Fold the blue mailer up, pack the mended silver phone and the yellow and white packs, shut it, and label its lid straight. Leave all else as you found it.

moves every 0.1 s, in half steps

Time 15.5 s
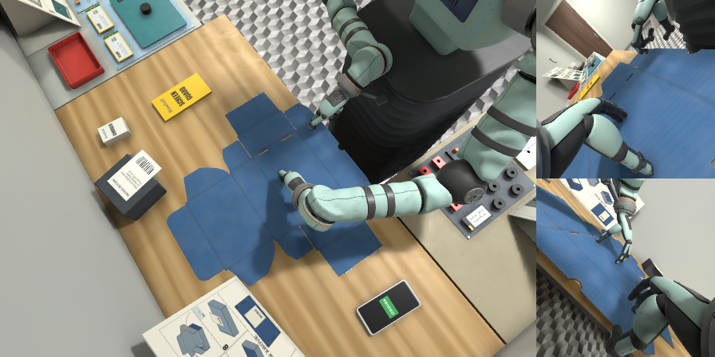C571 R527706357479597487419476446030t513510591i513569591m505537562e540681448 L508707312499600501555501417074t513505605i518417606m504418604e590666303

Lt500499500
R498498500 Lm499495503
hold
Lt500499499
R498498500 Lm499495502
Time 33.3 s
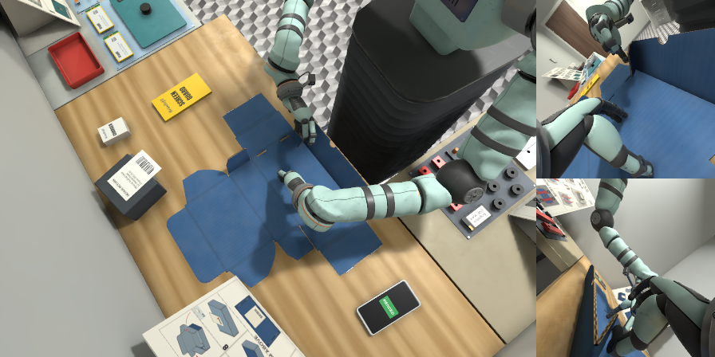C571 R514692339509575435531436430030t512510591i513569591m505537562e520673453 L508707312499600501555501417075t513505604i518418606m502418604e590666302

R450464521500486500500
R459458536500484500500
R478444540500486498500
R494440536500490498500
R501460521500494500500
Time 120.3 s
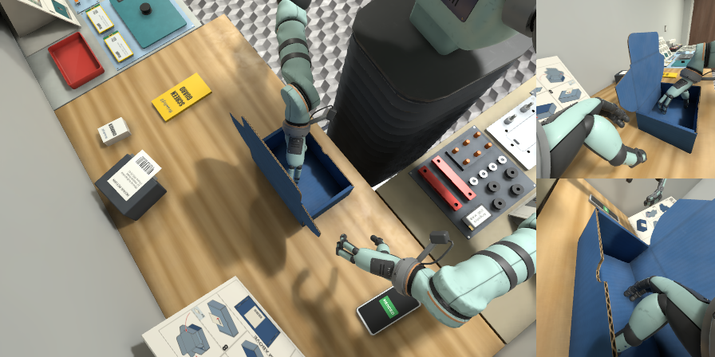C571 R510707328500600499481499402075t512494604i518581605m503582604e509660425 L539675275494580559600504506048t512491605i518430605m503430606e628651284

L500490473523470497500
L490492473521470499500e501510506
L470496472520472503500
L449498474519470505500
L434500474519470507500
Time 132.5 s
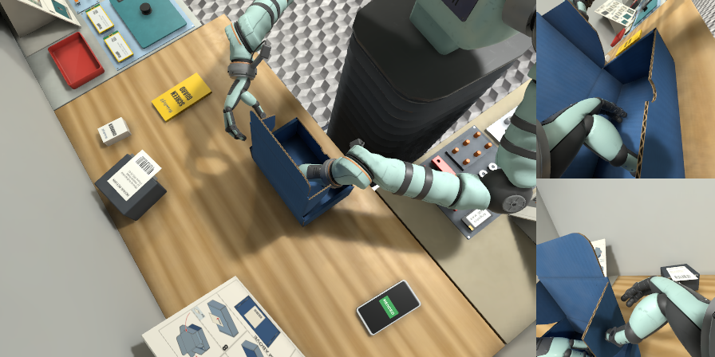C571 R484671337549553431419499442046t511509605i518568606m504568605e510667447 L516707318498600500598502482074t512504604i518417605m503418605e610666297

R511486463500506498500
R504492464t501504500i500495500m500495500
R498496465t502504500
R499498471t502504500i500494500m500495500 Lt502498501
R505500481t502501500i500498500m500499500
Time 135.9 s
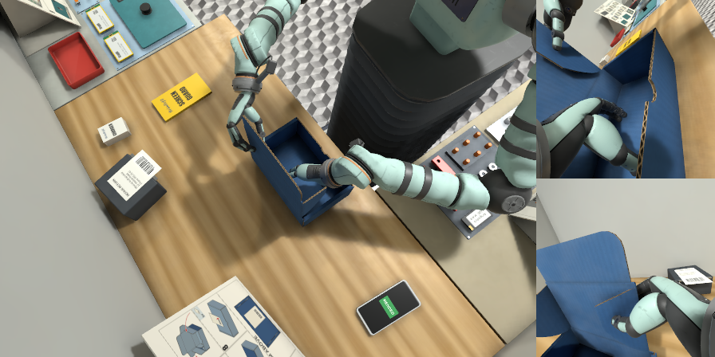C571 R486669327548553430418500443011t514527604i518550605m503551604e511666437 L516707318498600499598502482076t512505604i518417605m503416605e610666297

R498490500t499499500i499502500m500502500 Lm500495501
R500472502t499498499 Lm500496501
R501450506t500496499i499507499m500505500
R498434510t500495500i500507500m500505501
R491430521t501493501i500509500m500507501
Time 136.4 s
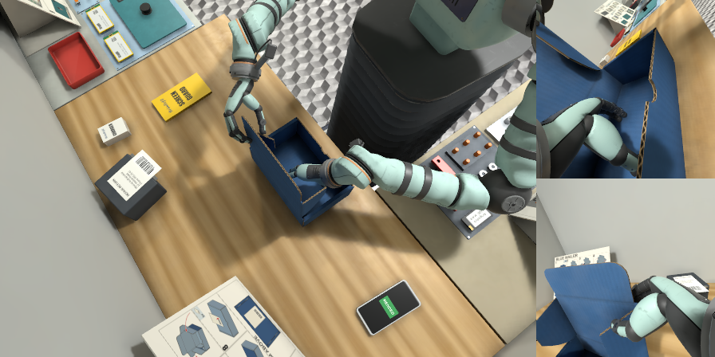C571 R486658329548553430418500443023t512521603i517558605m503556605e508664438 L516707318498600499598502482076t513505604i518417605m503416605e610666297

R479436536t501490501i501508501m500508501 Lm500496501
R469444554t500492501 Lm500497501
R460452573t500493500i501506500m500508500e475480554
R467460560505500505500t500499500i500502500m500503500e476478542 Lt503499501
R482470525515500516500 L504524499m500497502
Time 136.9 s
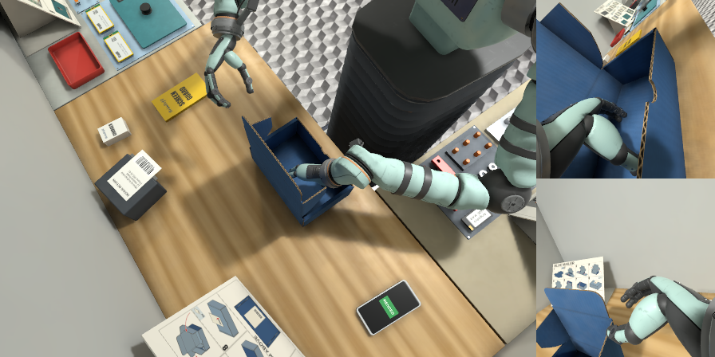C571 R478645344546557431417499444041t513512604i518566605m503566605e500657448 L516707318498600499598502482076t512505605i518417605m503416605e610667297

R493476496522500522500
R497476487523502524500 Lt504498500
R497478487525502524500
R496476489525502524500 Lt501498501i500502501m500500501
R494476488523502524500 Lt500492502i500505501m500504500
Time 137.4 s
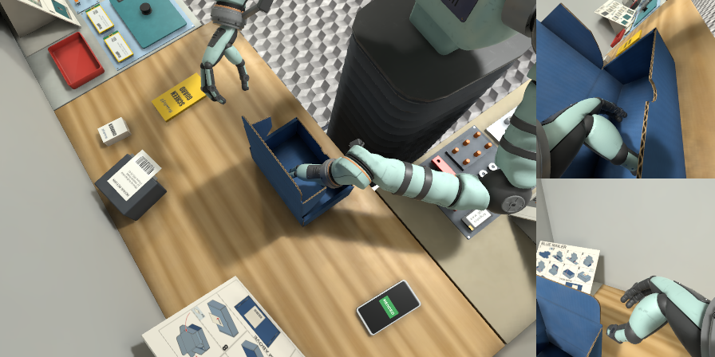C571 R477639342529579446418492444040t513513604i518566605m503565605e492646443 L516707318498600499598502482076t513505605i517418606m503416605e610667297

R496478489523502524500 Lt500490502i500507501m500505500
R498478489523502524500
R499476487523502524500
R508480475526504522500 Lt501491502i500504501m500503501
R529488453526504522500 Lt501492502i500503501
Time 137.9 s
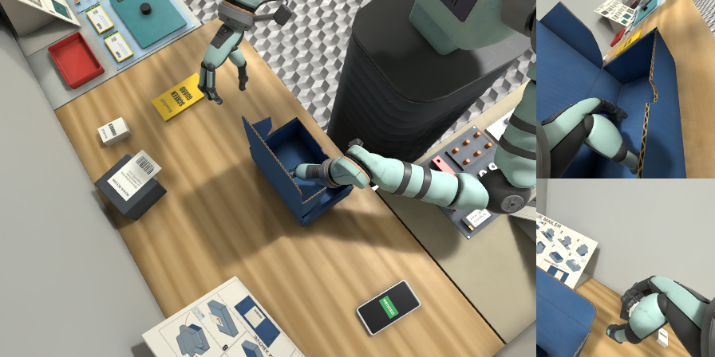C571 R478634338508593465419486444040t513513604i518566605m503565605e487634433 L515707318498600500598502482075t512505605i517419606m503417604e610667298

R543494438526504522500 Lt501493501
R547496433526506520500 Lt501493501
R547496433526506520500 Lt501490502i500505501m501504501
R548496433526504520500 Lt501488502i500506501
R539496449519504517500 Lt501490502i500505501
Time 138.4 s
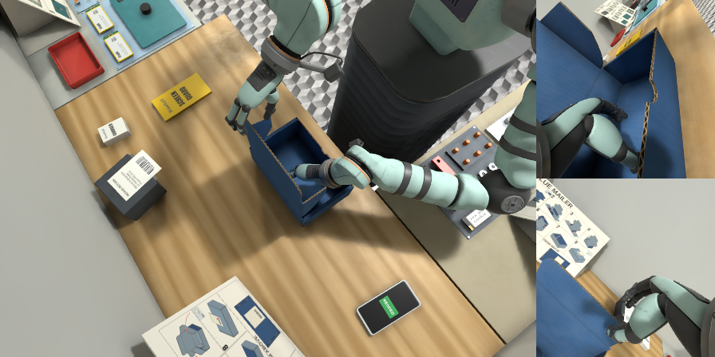C571 R490634321488599488419483444040t513513604i518566605m503565605e493622409 L515707318498600500598502482075t512505605i517419606m503416604e610667297

R518496475508502508500
Lt500490502
Lt500489502i500506501m500505501
Lt500488502
R498512500t500501500i500498500m500498500 Lt501487502i500507501m500506501
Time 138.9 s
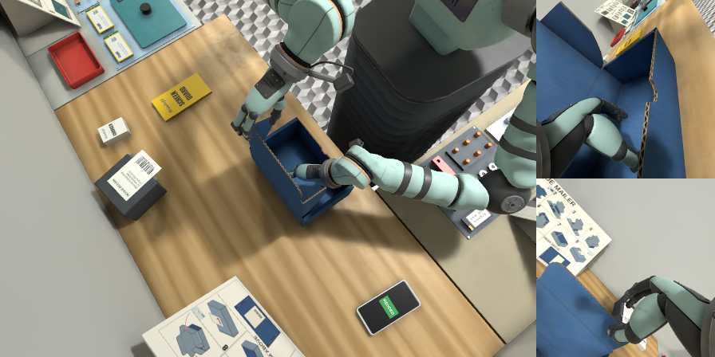C571 R491634320486598490419483444040t513513604i518566605m503565605e496620404 L516707318498600500598502482074t512505605i517419606m503416604e610667297

R498532500t500510499i500494499m500497499 Lt501486502i500508501
R498546501t500502500i500498500m500498500
R498552501t500506500i500494500m500494500
R498552500498500501500t500508501i500491501m500489501
R500550500497500505500t501510498i500494499m500497499
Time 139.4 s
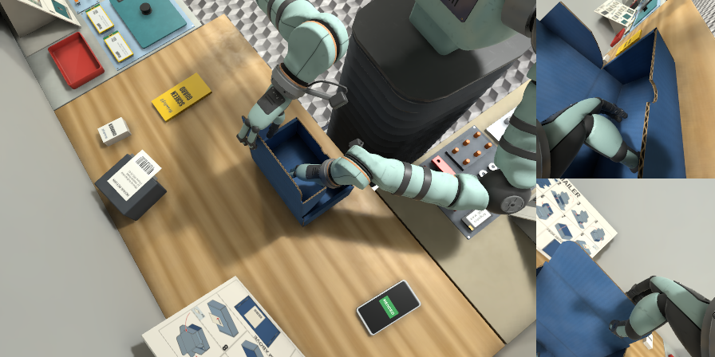C571 R491647320484598489419481444022t513522604i518557606m503557606e496627407 L515707318498600500598502482074t512505605i517419606m503416604e610667297

R500538500497500505500t500499500i500499500m500499500
R500518500t500501500i500497500m500496500 Lt501488502i500507501m500505501
Rt499500501m500496500
Rm500495500
Rt500504500i500494500m500495500 Li500506501
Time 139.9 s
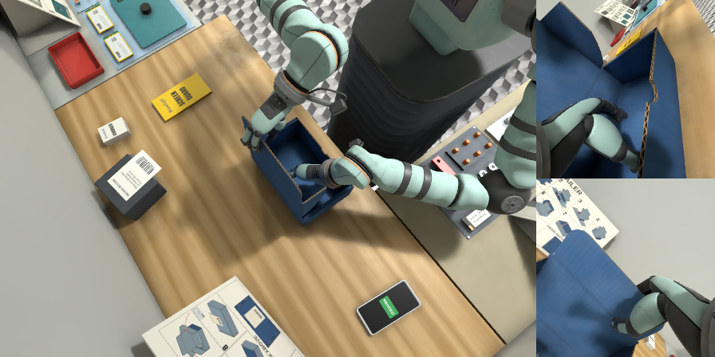C571 R491651320483598488420479444015t513525604i518553606m503553605e496630408 L515707318498600500598501482074t512505605i517419606m503416604e610667297

R498498500t500504500i500494500m500495500
Rt500504500i500494500m500495500
Rt500504500i500494500m500495500
Rt500504500i500494500m500495500
Rt500504500i500495499m500495500
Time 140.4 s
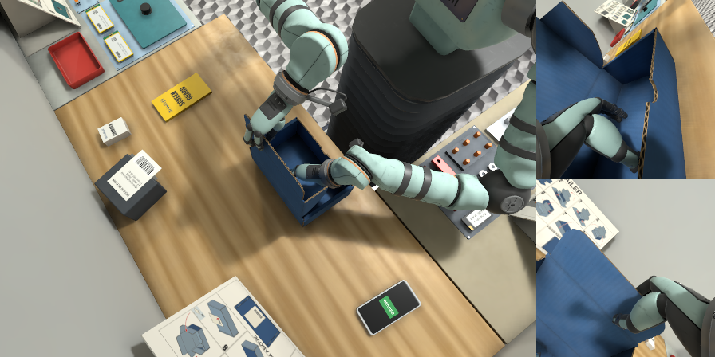C571 R491651320483598488420479444002t513530604i518545606m503545605e496630408 L515707318498600500598501482074t512505605i517419606m503416604e610667297

Rt500504500i500496499m500496500
Rt500506498i499494498m500498499
Rt502520491i498486494m501494496
Rt504531483i498478488m501490493
R498498500496500507500t505532481i496477487m501489494
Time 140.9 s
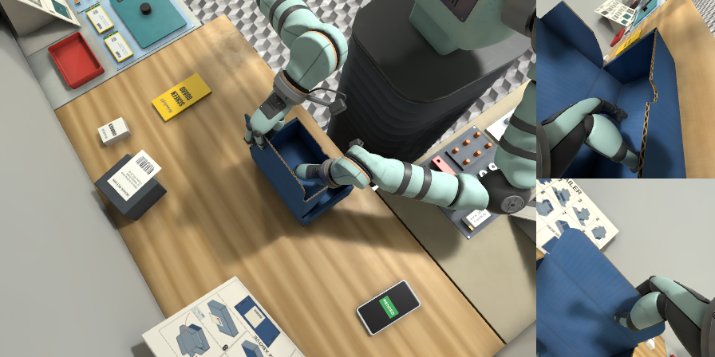C571 R491651320482598488420478445000t513533604i520542605m505543604e496630408 L515707318498600500598501482074t512505605i517419606m503416604e610667297

R500498500487500520500t504533481i494477487m500488494
R498500500481500528500i496476486
R495502497479500530500
R491504496478500532500
R485506492478500532500
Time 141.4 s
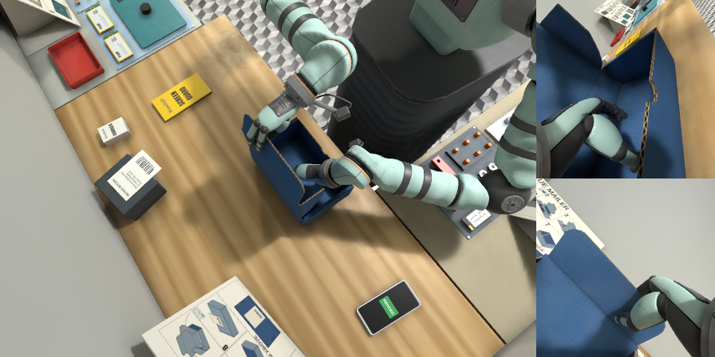C571 R489651318458586471429449451000t512532604i518541605m504542605e496634411 L516707318499600500598501482074t512504605i517419606m503416604e610667297

R480510487478500532500e496502507
R475514484478500532500e497498505
R471520483480498532500
R470522481480500534500
R468528480478500534500
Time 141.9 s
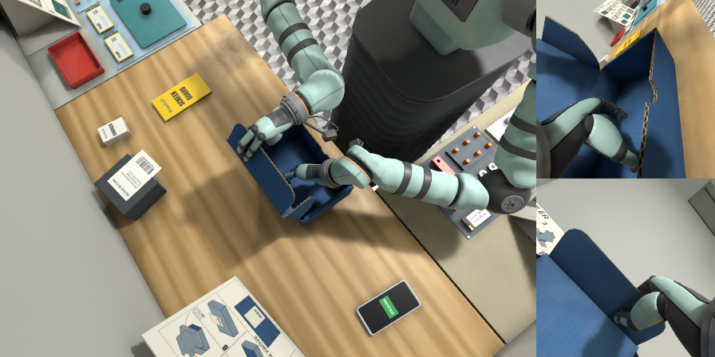C571 R482654314435562456449422465000t512532604i518542605m504542605e497635411 L516707318499600500598501482074t512504605i517419606m503416604e610667297

R469532483478500532500
R473534483478500532500e525520479
R475536486478500532500e531520474
R477536486478500532500
R480536489480500532500
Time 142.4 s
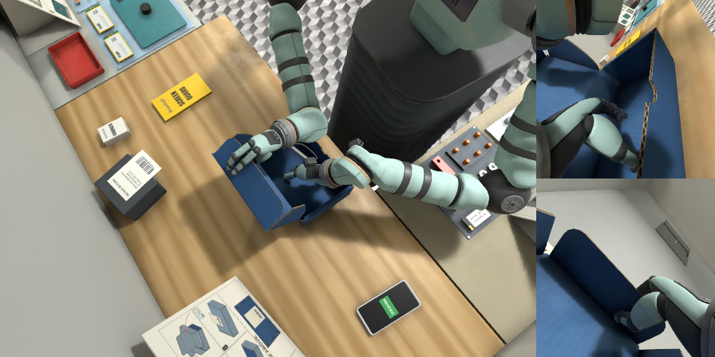C571 R476662309421530446475405483000t512533604i518542605m503543605e505641405 L516707318499600500598501482074t512504605i517419606m503416604e610666297

R493520496
R507494506504500493500
R515478514516500475500
R521472515519500470500
R523472518519500470500e467478527
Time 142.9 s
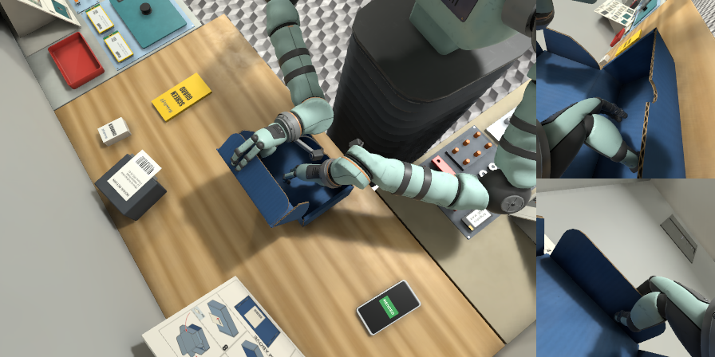C571 R480658312426543449464410476000t512534604i518542606m503543605e502641408 L516707318499600500598501482074t512504605i517419606m503416604e610666297

R526474520519500472500
R530476521521500472500t506532481m501488492
R532478522521500470500
R525484518516500477500t503518492i498487494m501494496
R510492509t499500500i500501500m500500501
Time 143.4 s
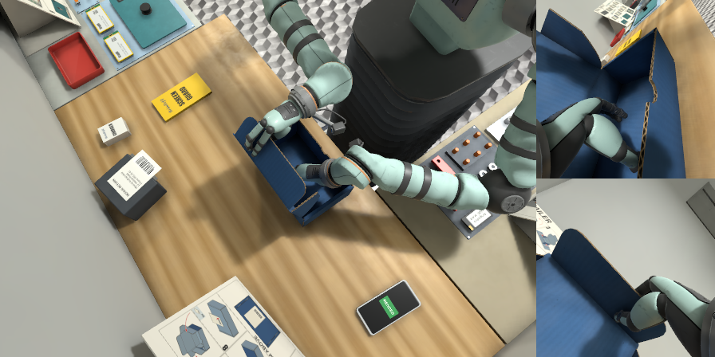C571 R488653318438566457446425462000t513533604i520542606m504543605e497639414 L516707318499600500598501482074t512504605i517419606m503416604e610666298

R500498500503502497500t499499500m500501501
Rt499499500i498502500m500502501
Rt500499499i499502499m500502499
Rt500498499i500502499m500503499
Rt500492500i500512500m500510499
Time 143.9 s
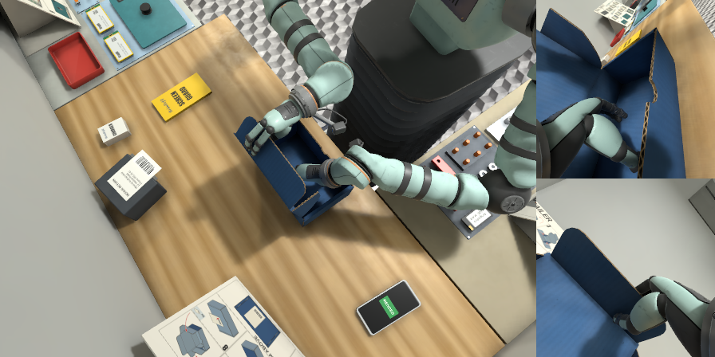C571 R488653317439567458445426462004t513530604i518546605m504547605e498639414 L516707318499600500598501482074t512504605i517419606m503416604e610666298

Rt500487501i499515500m500513500
Rt500491501i499512500
Ri499505500
hold
hold
R509484506t500498500i500502500m500502500e495494503
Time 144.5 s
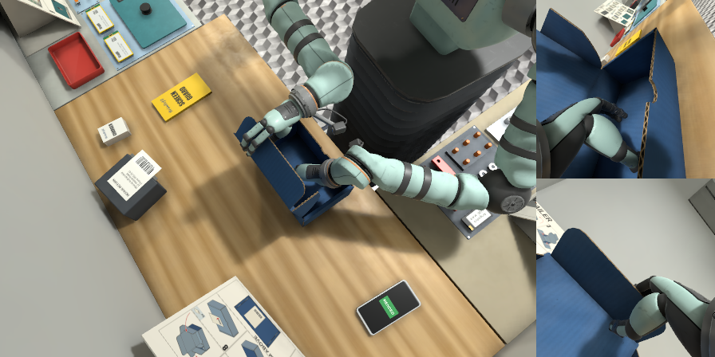C571 R488653317439567458445426462026t513520605i517559605m504559605e498639414 L516707318499600500598501482074t512504605i517419606m503416604e610666298

R528458519501500496500e495498505
R543438528503500495500m500502500e499506506
R546432531503500497500e504510501
R535448525502500499500
R516476510
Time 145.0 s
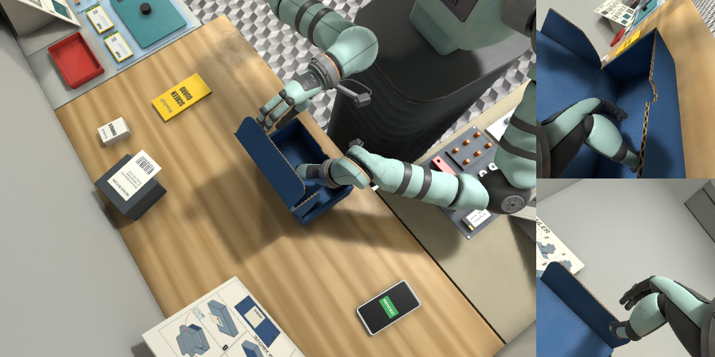C571 R498639325441569459443428460030t512518605i518561605m504561605e498640414 L516707318499600500598501482074t512504605i517419606m503416604e610667297

R502494500
hold
hold
R484506533509494488500 L504478499
R472512567516486477500e461496579 L504434499
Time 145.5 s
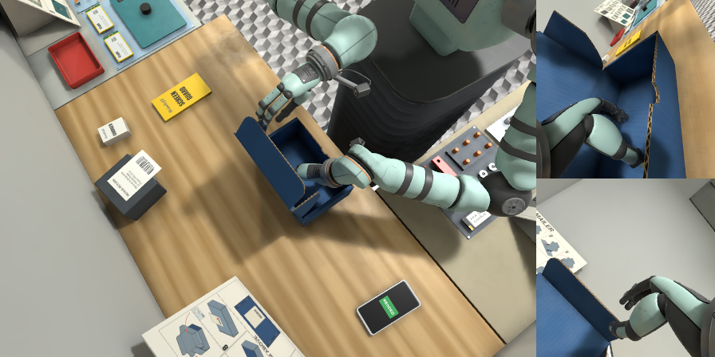C571 R496640329446575461440433455030t512518605i518561605m504561605e496641417 L516703318500600500598500482061t513496607i517424607m503420605e610666297

R468512583519482474500e455484596 L501398502t500506498i500495498m500498500
R469512587520484474500e461478598 L507394504500498500500t500513497i500490498m500493500
R472514586522484476500e467472599 L518424502500484500500i500490499
R473516582522484476500e472464600 L530460495500470500500
R471516581524484475500 L536480488500464500500
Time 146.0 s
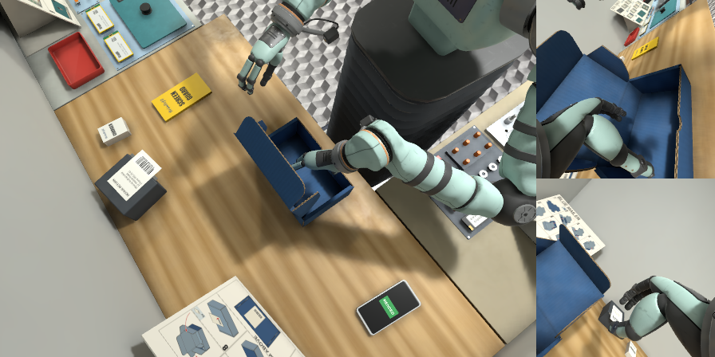C571 R488645351471591470437458435030t512518605i518561605m504561605e486634444 L520685317499600500600501497080t513507604i517414605m503414605e609661291

R472514574524484477500 L539488484500464498500
R483508547513490487500 L541494483500464498500t500501500
R496502518505496495500 L542500479500462500500
L544502471500462500500
L543504465500464500500
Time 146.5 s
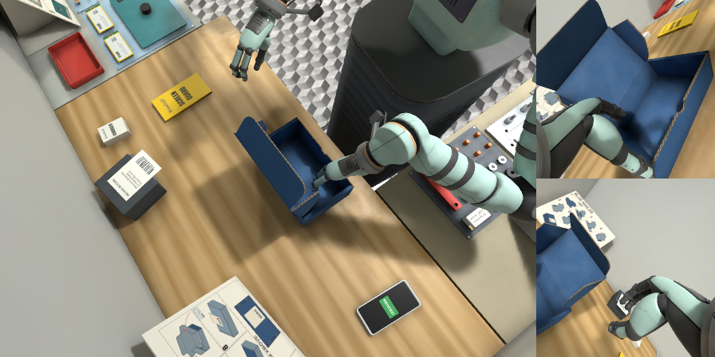C571 R485647360480595477438470427030t512518605i518561605m504561605e484629456 L531684311500600500595500532081t513508604i517414605m503414605e619663293

R502498500 L537502457500464500500
L531502454498462500500
L526500449498464500500
L523498446498464500500
L522496441498462500500
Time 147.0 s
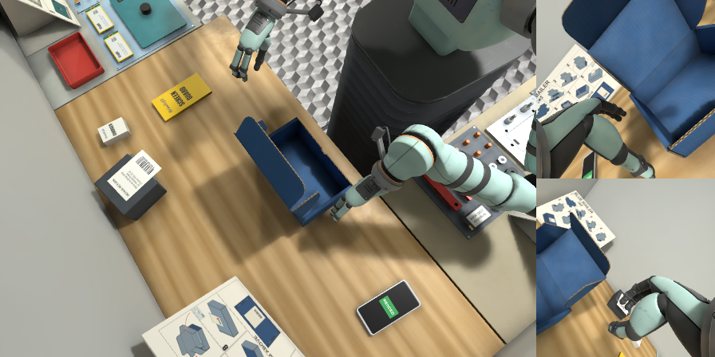C571 R485647360480595477438470427030t512518605i518561605m504561605e484629456 L539685296499600500578501563081t513508604i517414605m503414605e627663295

L522494441498462500500
L522492441498464500500
L522490441500464500500
L522490441498464500500
L521490443498462500500
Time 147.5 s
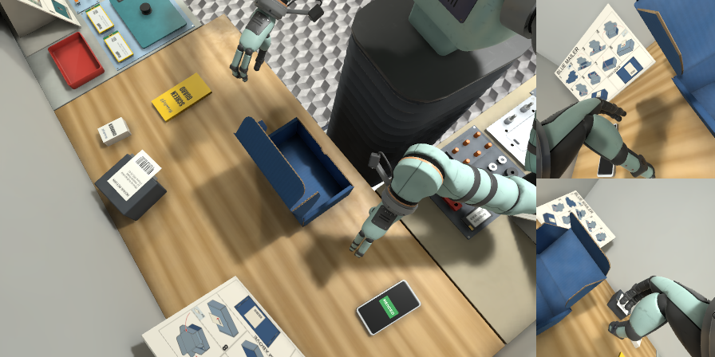C571 R485647360480595477438470427030t512518605i518561605m504561605e484629456 L545683280499600500552501586081t513508604i517414605m503414605e628664296

L521488443498462500500
L521488445498464500500
L521488445498464500500
L519488447498464500500
L518490449498462500500
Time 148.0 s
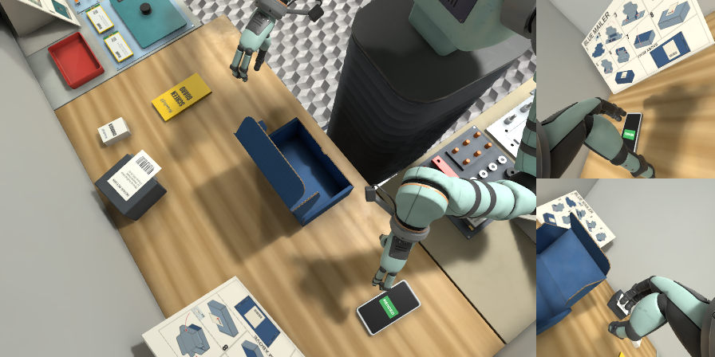C571 R485647360480595477438470427030t512518605i518561605m504561605e484629456 L550681266499600499522501597081t513508604i517414605m503414605e625666297

L520492449500462498500e473502500
L520492451500464500500
L519494453498464500500
L517498455498462500500
L516500459498464500500
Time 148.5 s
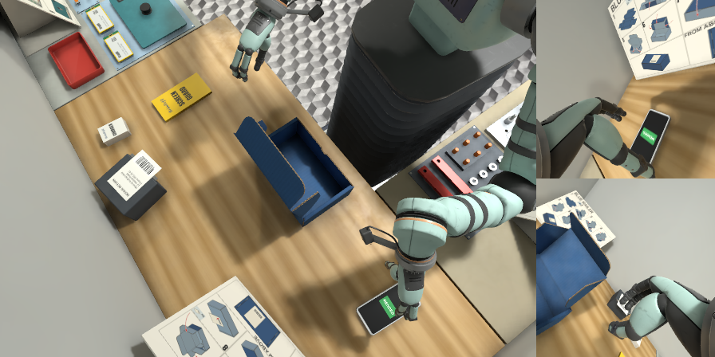C571 R485647360480595477438470427030t512518605i518561605m504561605e484629456 L556680250500600499483501599081t513508604i517414605m503414605e617667298

L515504462498464500500
L512508466498462500500
L511514472498462500500
L509520478499466498500e473498500
L505536489499480498500
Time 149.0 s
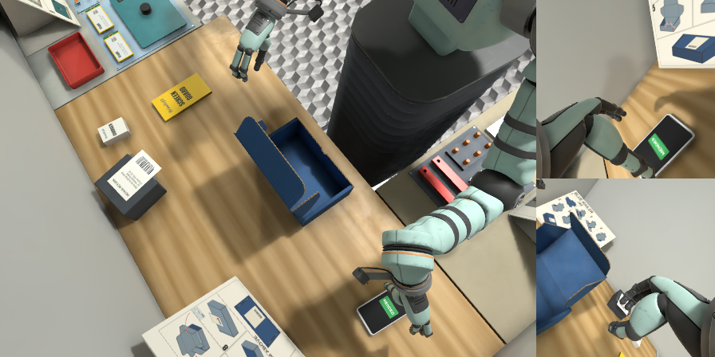C571 R485648360480595477438470427030t512518605i518561605m504561605e484629456 L559685242501600499452501588081t513508604i517414605m503414605e608668299

L502552499498494500500
L501558502
L501554502
L501532502
hold
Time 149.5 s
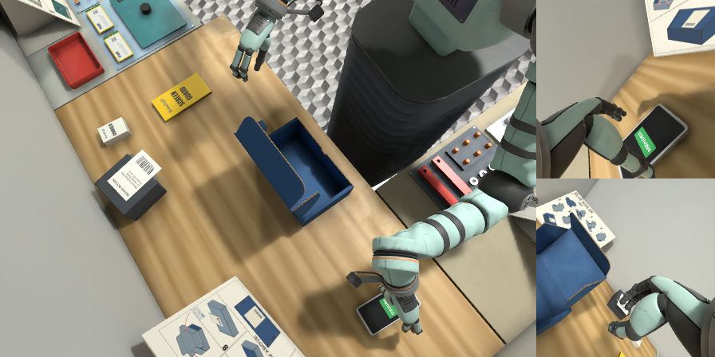C571 R485647359480595477438470427030t512518605i518561605m504561605e484629456 L560698242501600498451502587081t513508604i517414605m503414605e613668299

hold
L501496502
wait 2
R503496503 L501496502
R505496503 L503494505
hold
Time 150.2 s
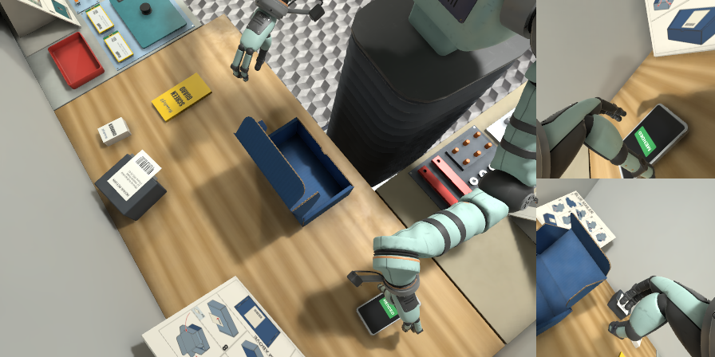C571 R485647360480595477438470427030t512518605i518561605m504561605e484629456 L560698242501600499451502587081t513508604i517414605m503414605e613668299

hold
L501498502
L501514502
L501530504e510496494
L503532505
R501496502 L503528503
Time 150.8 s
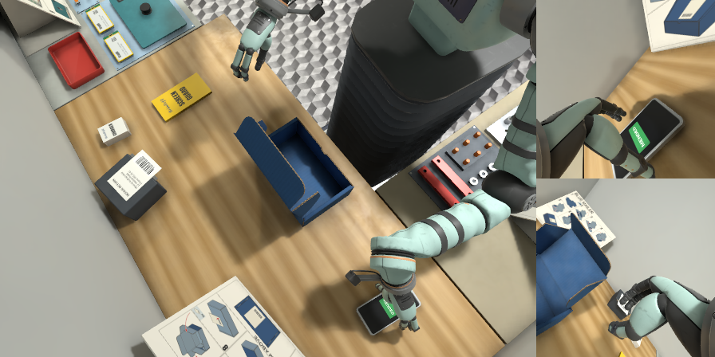C571 R485647360480595477438470427030t512518605i518561605m504561605e484629456 L560703243501600498451502587081t513508604i517414605m503414605e614668299

L502520500
L500514500
L500506502
L501500502
L501498502
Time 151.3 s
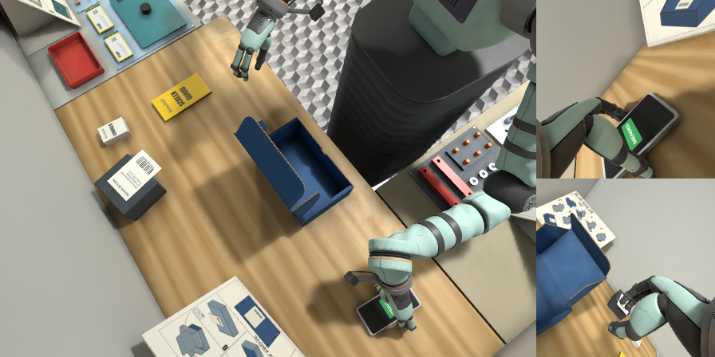C571 R485647360480595477438470427030t512518605i518561605m504561605e484629456 L560708243501600498451502587081t513508604i517414605m503414605e615668298

Lt500493501i500505500m500505500
hold
Li500505500
Lt500495500i500505500m500505500
Lt500495500i500505500m500505500
Li501500500m500505500
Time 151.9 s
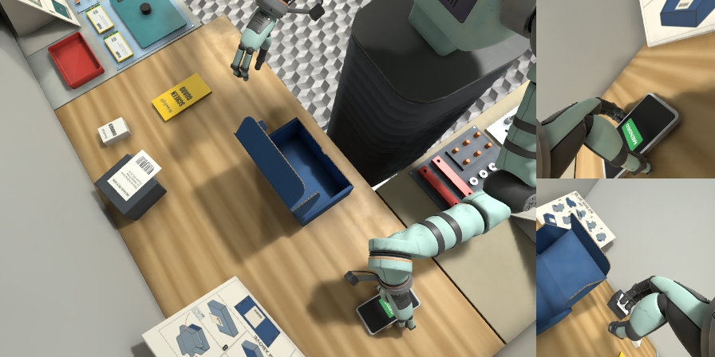C571 R485647360480595477438470427030t512518605i518561605m504561605e484629456 L560707243501600499451502587068t513502604i517422605m503420605e615668299

Lt500494500i500498500m500505500
Lt500494500m500505500
Lt500494500m500505500
Li500503500m500501500
Lt500487501i500508501m500504500
Lt501479500i500513501m500507500
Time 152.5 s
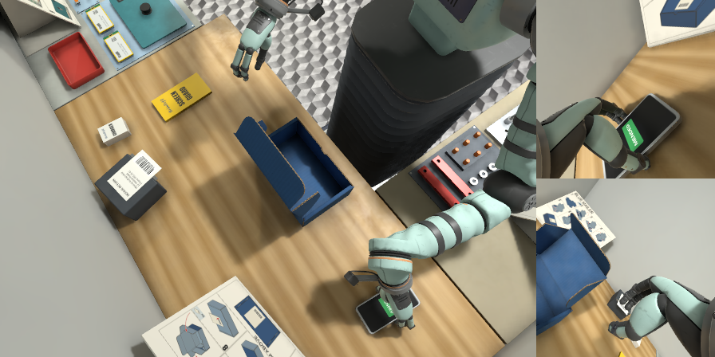C571 R485647360480595477438470427030t512518605i518561605m504561605e484629456 L560707243501600499451502587062t513498604i517423606m503423605e615668299

L502494500t501477499i500512500m500508499
L502488500t501477499i500512500m500509499
L502472500
L501450502
L501428502e486498499
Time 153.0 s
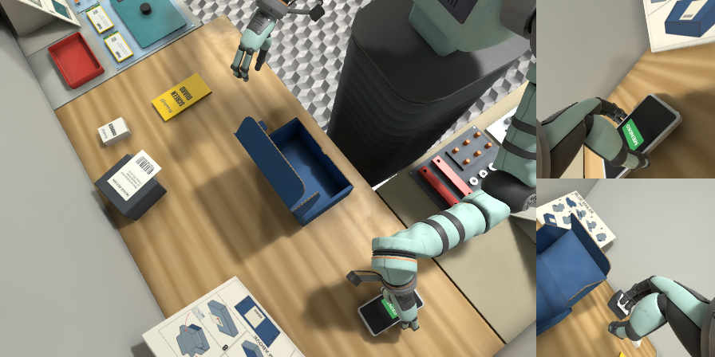C571 R485647360480595477438470427030t512518605i518561605m504561605e484629456 L560700243501600499451502587061t513497605i518424606m503424605e614668299

L500414502e477498501
L500428502e475500502
L501464502
L501488502
hold
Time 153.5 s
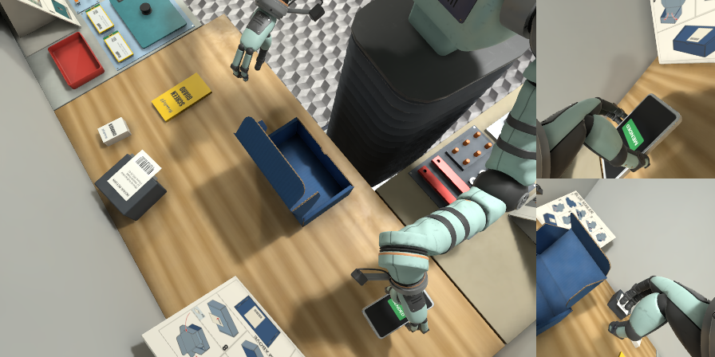C571 R485647360480595477438470427030t512518605i518561605m504561605e484629456 L560689243501600499451502587061t513497605i518424606m503424605e611668299

hold
L495480519500516500500
L490466541500532500500
L485468554500536500500
L483476562500538500500e521506507
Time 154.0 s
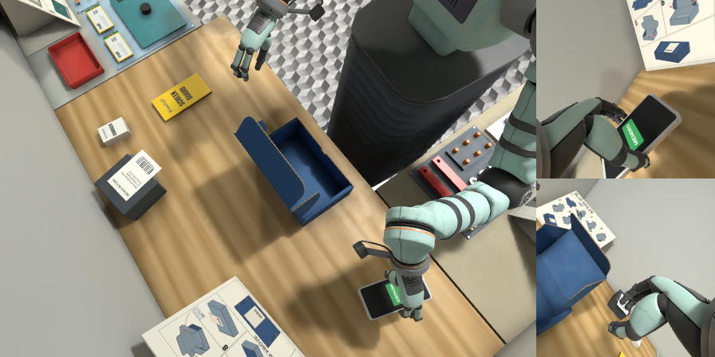C571 R485647360480595477438470427030t512518605i518561605m504561605e484629456 L557684251501600498472502596061t513497605i518424606m503424605e613669301

L480482567500538500500e523506507
L479488573502538500500e516508510
L475492578502538500500e514508511
L473496582500538500500e509508512
L470498583500538500500e506506510
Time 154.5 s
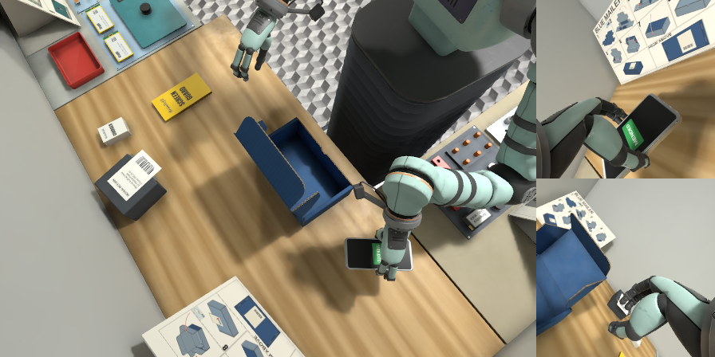C571 R485647360480595477438470427030t512518605i518561605m504561605e484629456 L550682271500600497507503600061t513497605i518424606m503424605e618671304

L470500585502538500500e500504508
L467500587502538500500e495504505
L463500588502538500500e489502504
L462500585502538500500e481500502
L458498585502538500500e473498500
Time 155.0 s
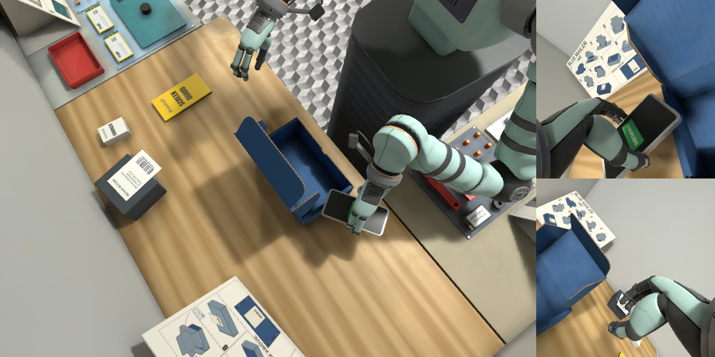C571 R485647360480595477438470427030t512518605i518561605m504561605e484629456 L540683294500600498542502591061t513497605i518424606m503424605e617672306

L454494582502538500500e466498496
L454492575502538500500e461494493
L453490569502538500500e459490490
L450490564502538500500e456486488
L449490560502538500500
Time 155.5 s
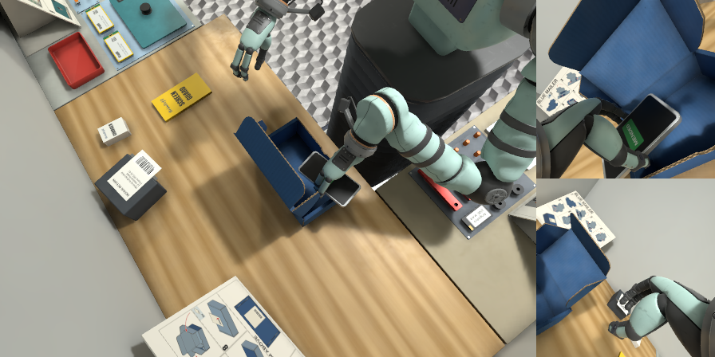C571 R485647360480595477438470427030t512518605i518561605m504561605e484629456 L526682313499600498571502571061t513497605i518424606m503424605e606671304

L446492555502536500500
L437506551502528500500
L433522548501518502500
L454544528t499478498m501509499e474490498
L482564508e502494490
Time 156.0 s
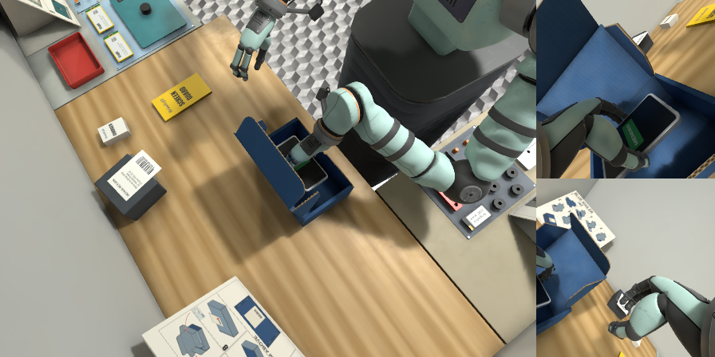C571 R485647360480595477438470427030t512518605i518561605m504561605e484629456 L511689323499600498582502557061t513497605i518424606m503424605e594668304

L498574500e516500492
L502572499e517502496
L502556499e511502496
L502536500t502479499i499512500
L502522500
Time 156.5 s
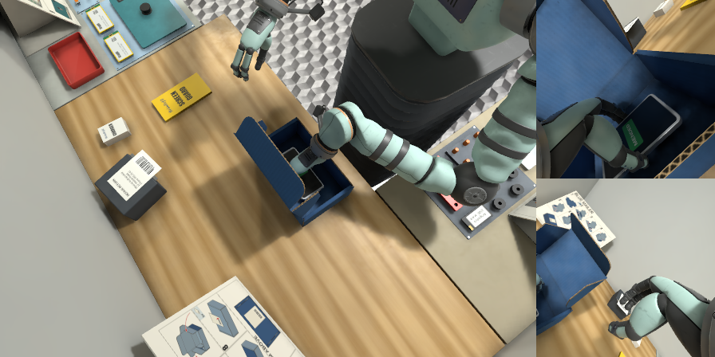C571 R485647360480595477438470427030t512518605i518561605m504561605e484629456 L511705323499600499582502557061t512497605i518424606m504423605e597668303

L502512500
L502504500
L502500500t501484499i499509500m500507499
Lt500494500i500503500m500502500
Lt500501500i500499500m500499500
Li500499500m500499500
Lt500502500i500498500m500498500
